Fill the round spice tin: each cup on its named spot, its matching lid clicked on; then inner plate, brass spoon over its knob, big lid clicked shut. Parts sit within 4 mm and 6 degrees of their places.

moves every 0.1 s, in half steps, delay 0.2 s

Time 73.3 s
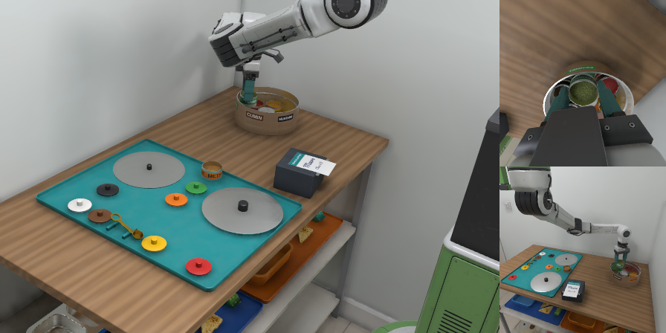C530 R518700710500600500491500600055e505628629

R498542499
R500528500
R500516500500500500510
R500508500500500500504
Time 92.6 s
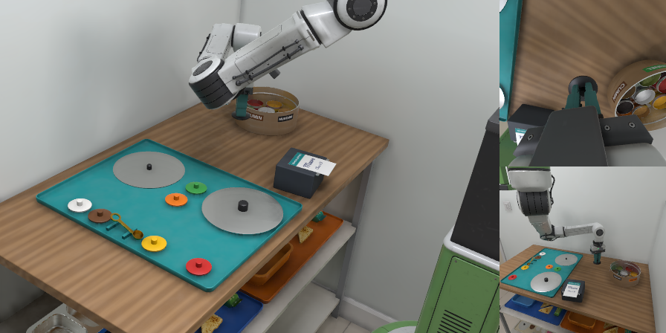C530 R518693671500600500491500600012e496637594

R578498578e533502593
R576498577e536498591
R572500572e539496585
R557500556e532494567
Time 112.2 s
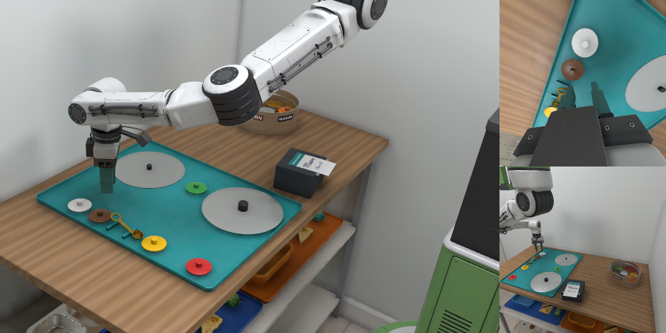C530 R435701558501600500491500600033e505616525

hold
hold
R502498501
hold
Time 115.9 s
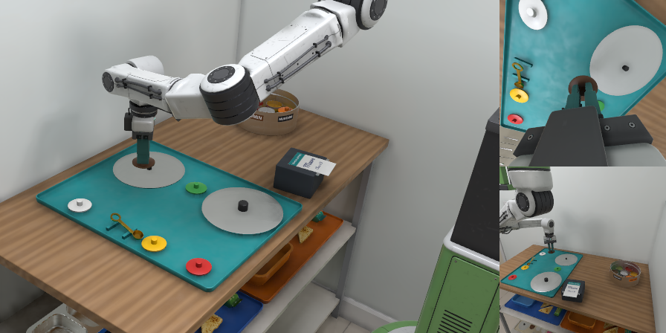C530 R458693592500600500491500600012e504617527

R565498596e474518550
R565500596e473522556
R565500596e474524563
R565498596e475524570
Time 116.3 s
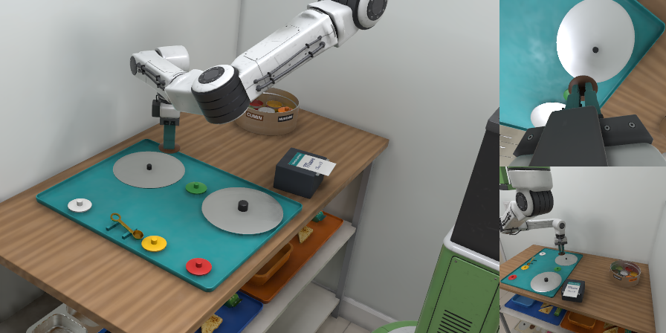C530 R471693612500600500491500600012e499621537

R565500596e477524575
R565500596e481526582
R565500596e483524587
R565500596e487522591
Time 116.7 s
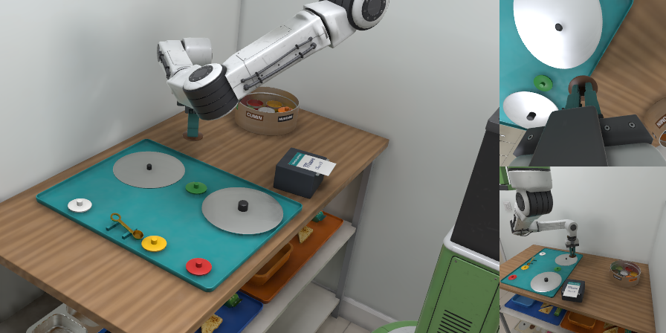C530 R485693632500600500491500600012e494626553

R565500596e492522596
R567500597e495520598
R565500596e501516600
R565498596e506512603
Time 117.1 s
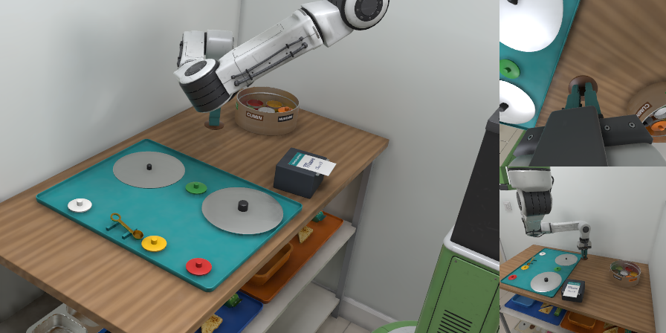C530 R499693652500600500491500600012e491631573

R565498596e510510603
R565500596e516508605
R565500596e521504603
R565500596e527498602
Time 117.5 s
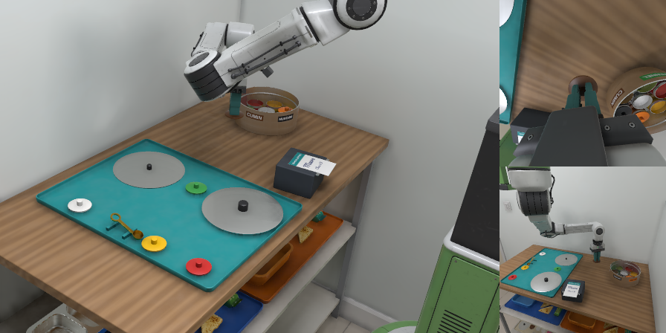C530 R512693673500600499491501600012e494633595

R561498589e531494597
R548498572e526494575
R530498548e519494549
R515500525
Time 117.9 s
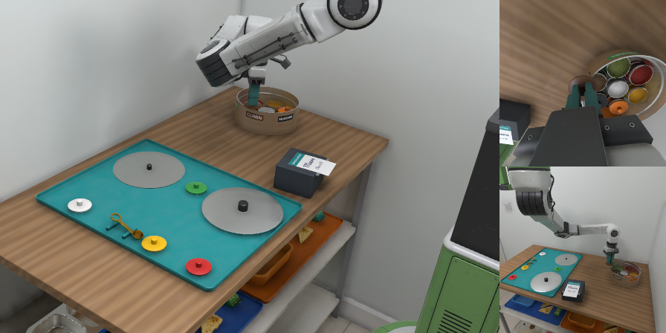C530 R526693692500600499491501600012e499632615

hold
hold
hold
R501514498
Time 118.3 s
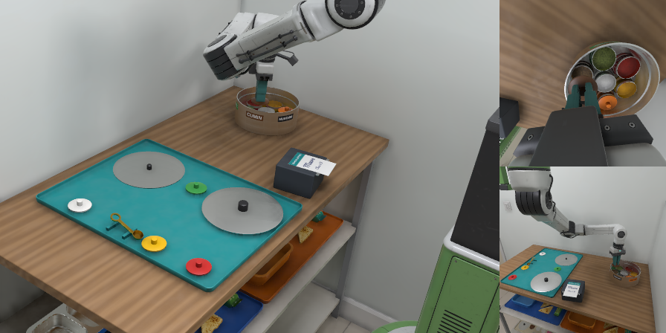C530 R528693696500600500491500600012e501632618

R500530500
R500544500
R498548499
R499546497
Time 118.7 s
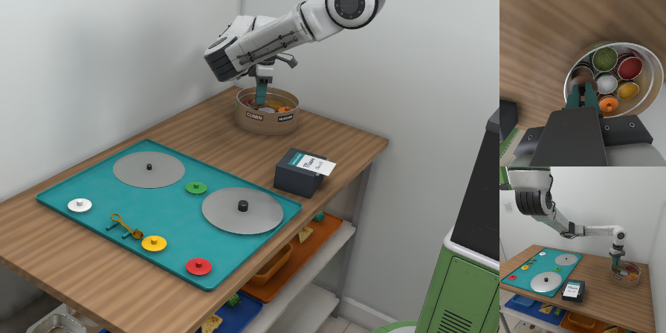C530 R529697696500600500491500600012e502634618

R499536497
R499526497
R501520498
R500516500e501500503
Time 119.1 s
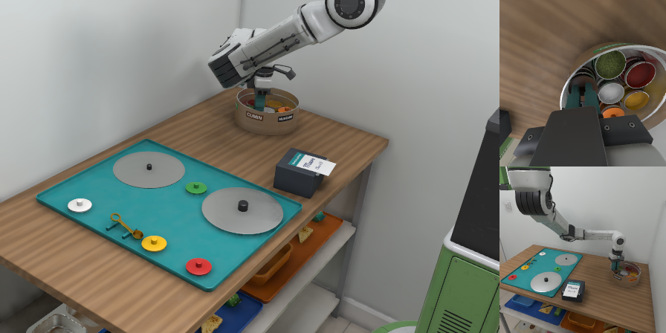C530 R528706696500600500491500600012e505637617

R500518500
hold
hold
R501508498
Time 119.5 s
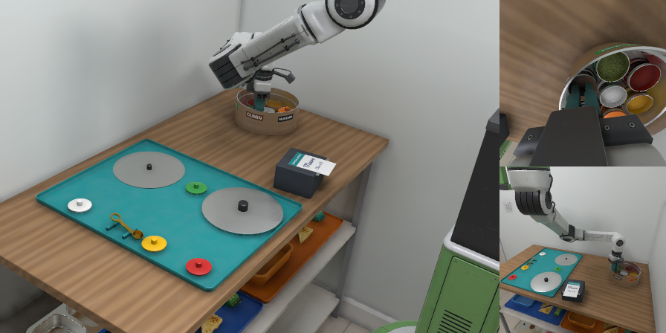C530 R528707696500600500491500600012e505637617

R501502498499500502512
R500500500
R500500500500500500500
hold
hold
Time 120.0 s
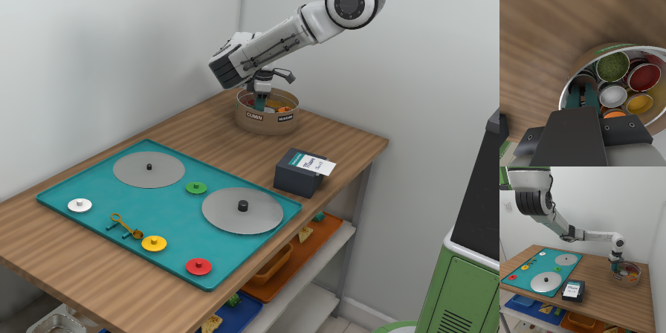C530 R528707696500600500491500600012e505637617

hold
hold
hold
R500482500
R499462497500500500508
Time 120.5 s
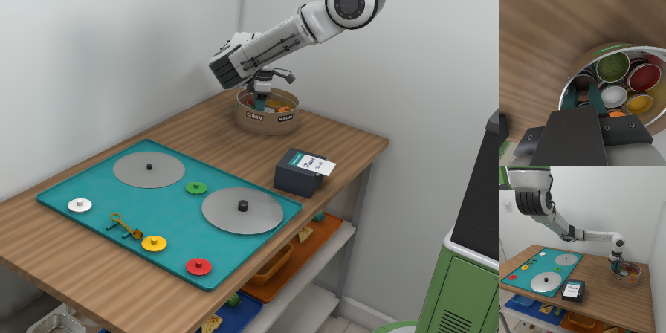C530 R528707696500600500491500600024e505637617

R494440488
R489432472e469478476
R477450442e465488448
R466480415e467502416
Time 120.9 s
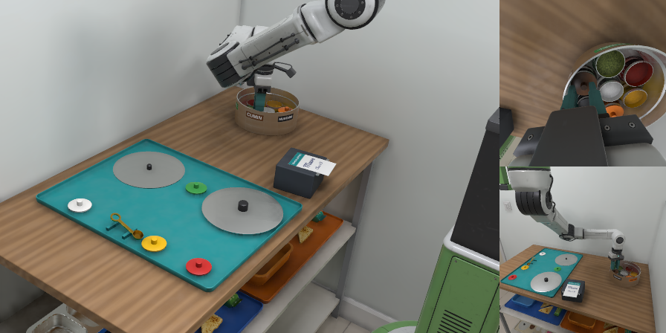C530 R528699694500600500491500600024e501634615

R460498399e474510397
R459500396e481506393
R459500396e485502393
R458502398e489498393
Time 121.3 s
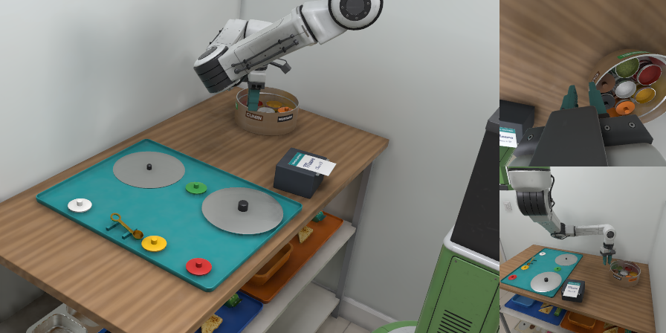C530 R520694677500600501491499600032e495635595

R458502398e494492393
R459500396e499486391
R459500396e504482391
R460500399e509478393
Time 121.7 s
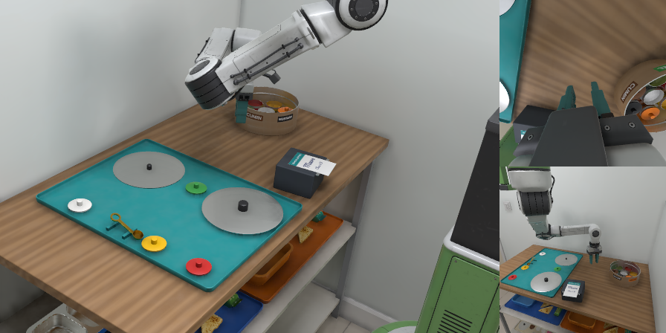C530 R512694656500600501491499600032e494633571

R460502399e515474396
R458504398e521472397
R458506398e525470401
R460506399e530466406
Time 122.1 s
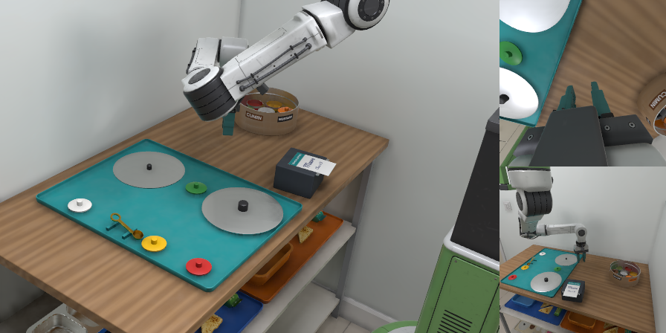C530 R503694634500600500491500600032e497628549

R460510399
R459514400
R460524403
R465532412
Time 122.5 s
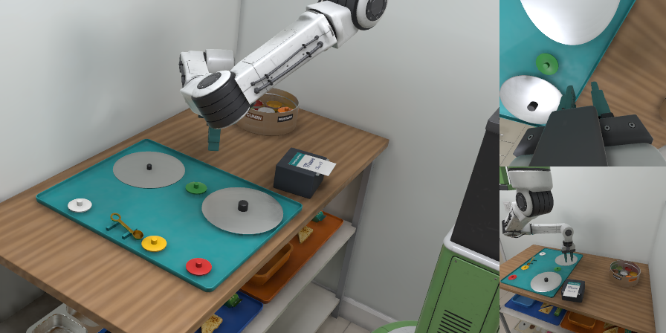C530 R494696613500600500491500600032e504621530

R477534438
R485532466e513498486
R495520487
R497506496
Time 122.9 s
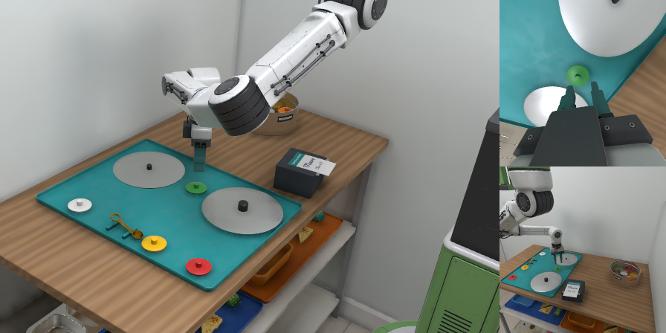C530 R488703597500600500491500600032e511620521

R500500500
hold
hold
hold
hold
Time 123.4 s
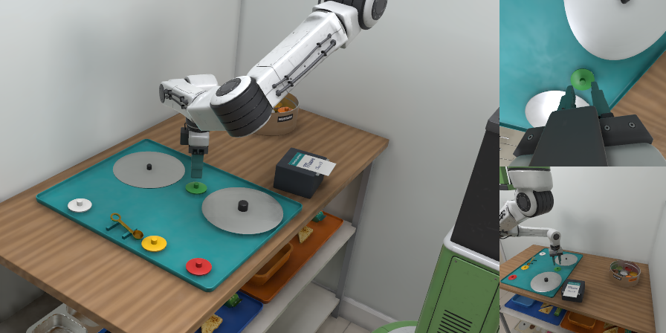C530 R488705596500600500491500600032e511620521

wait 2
R502510501
R503524499
R503538499
R502544501
R502538501
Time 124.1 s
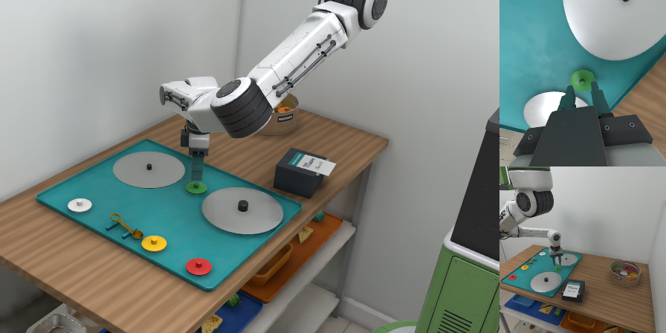C530 R488708596500600500491500600032e512622522

R500524500
R500510500
hold
hold
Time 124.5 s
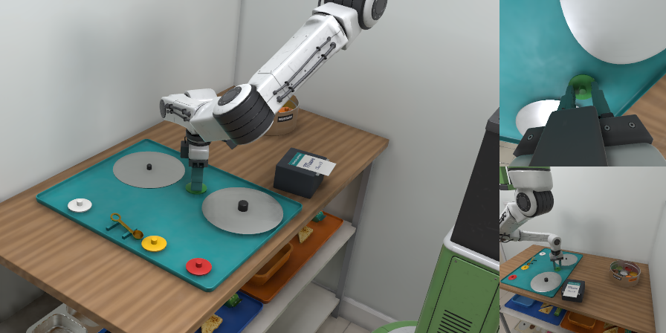C530 R488715596500600500491500600032e513625523

R500498500500500500475
R500500500
hold
hold
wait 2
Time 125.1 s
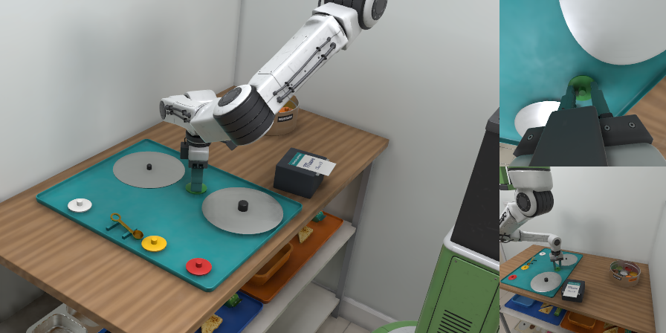C530 R488715596500600500491500600022e513625523

hold
hold
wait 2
R501480503
R503460508
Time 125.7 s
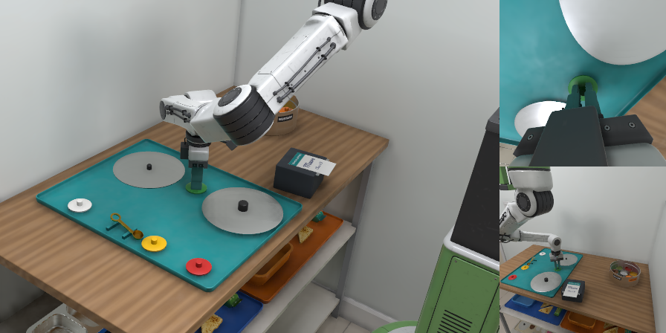C530 R488715596500600500491500600013e513625523

R508438528e477478507
R516426554e462482524
R520432578e453496546
R526448593e451510565
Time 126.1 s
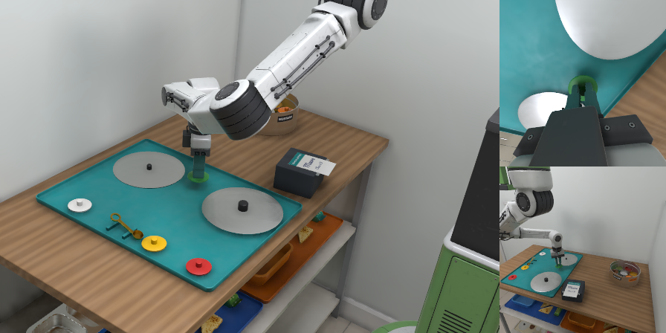C530 R490703602500600500491500600013e508621525

R530462603
R528472607
R530482608
R530488608e466522603
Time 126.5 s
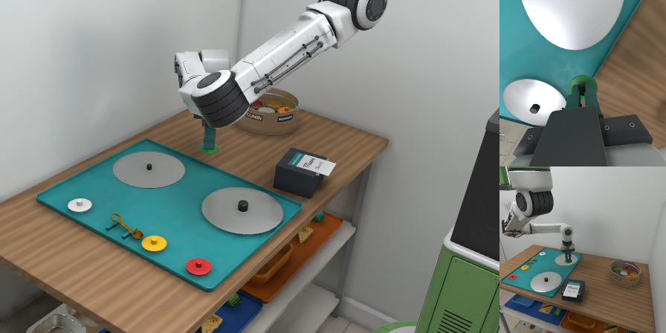C530 R495695623500600500491500600013e498625541

R530492608e470518608
R529494610e478518611
R529498610e486518611
R531500610e493514612
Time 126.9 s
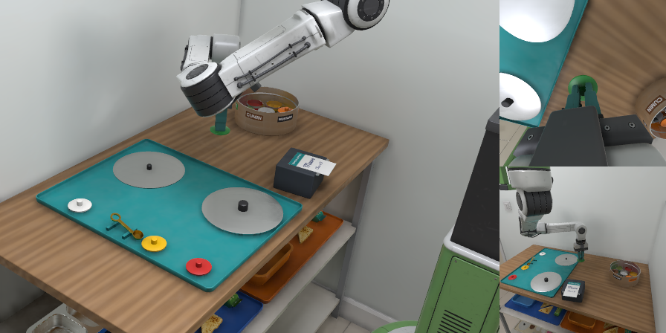C530 R501693646500600499491501600013e492629564

R530500608e497508612
R530500608e503502610
R529498610e509498611
R529500610e515494612
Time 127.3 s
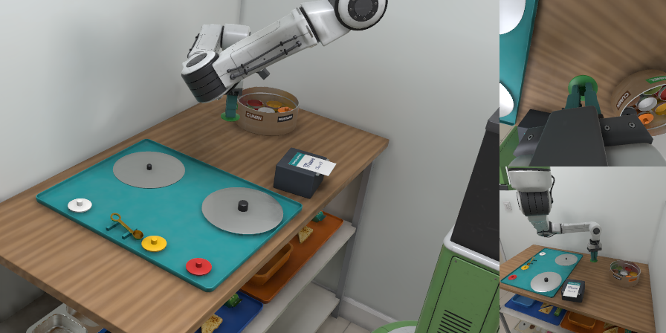C530 R508693669500600499491501600013e491631588

R529500610e520490610
R528498609e526484608
R528498609e531482606
R526500603e536480600
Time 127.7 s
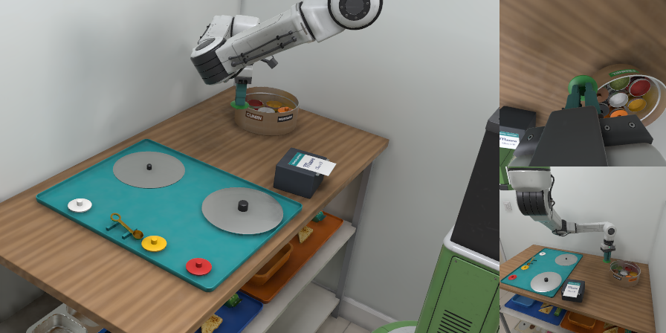C530 R514693692501600499491501600013e496629612

R521498581e532482577
R513496555
R504498529
hold
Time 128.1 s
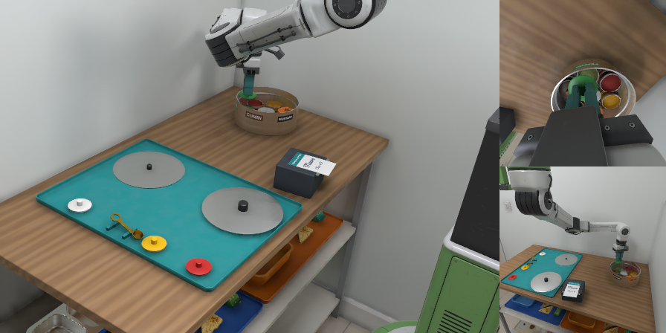C530 R519693709500600499491501600013e502625628

hold
hold
hold
R501514498
R502530496
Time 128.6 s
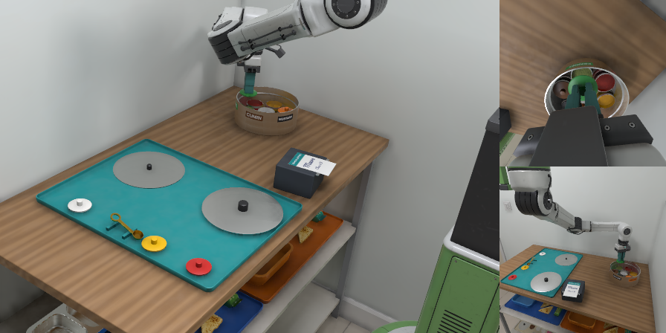C530 R519693710500600500491500600013e503625629

R502546496
R501550498
R498546499
R498538499
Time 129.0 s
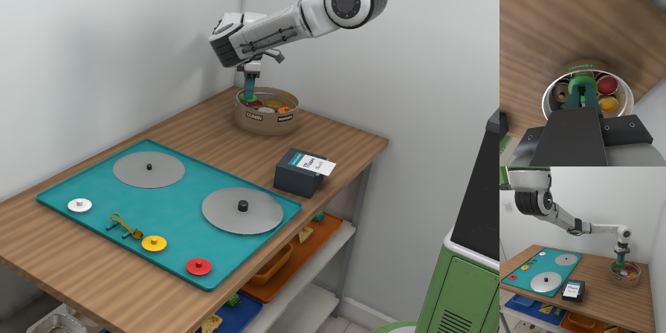C530 R519700710500600500491500600013e505629629

R498528499
R500518500
R500514500
R500518500e503500504
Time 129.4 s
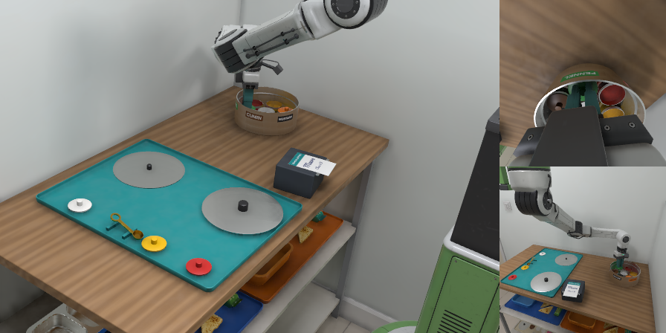C530 R519707710500600500491500600013e507631629

R500520500
hold
hold
R501510498
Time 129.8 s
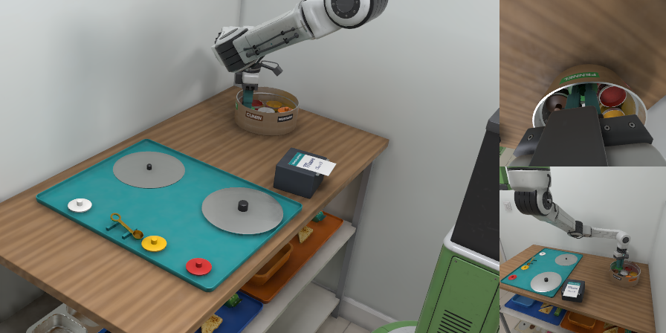C530 R519707710500600500491500600013e507630630

R501502498500500500511
R500500500
hold
hold
hold
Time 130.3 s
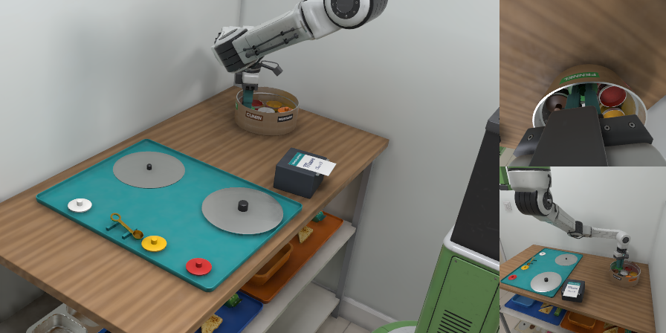C530 R519707710500600500491500600017e507630630

hold
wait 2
R501480498
R499458497500500500508
R489438486
